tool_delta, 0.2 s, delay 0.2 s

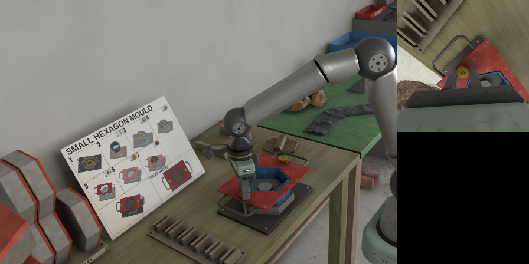R 43 759 1052, 0 100 0, -18 0 98, 27. Base. Camera 1660, -5 46 88, 99 11 0

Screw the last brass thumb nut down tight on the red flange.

R500500501500500500512 B500500500
